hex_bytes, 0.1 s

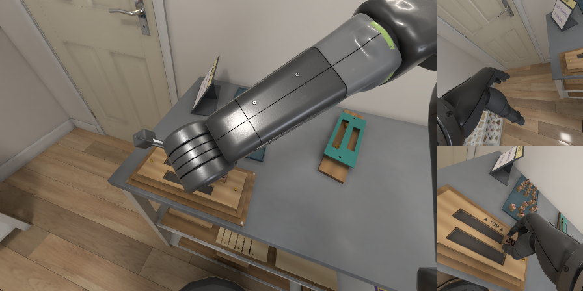R 4 365 234, 0 100 0, 33 0 95, 10, tips 15 29 124, 15 62 126, 7 45 63, -11 42 56, -22 42 51. L -380 129 114, 0 100 0, 20 0 -98, 96, tips 15 12 123, 21 -106 124, 4 -106 125, -13 -107 122, -28 -104 102. Base. Head -12 35. Camera 405, 4 75 66, 100 -5 0

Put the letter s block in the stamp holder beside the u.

7FB8017F8800800800DF37FA7F38017F980F801800800800800800800800800800800800800800800800000800800800800800800800800800800800800800800800800800800800800
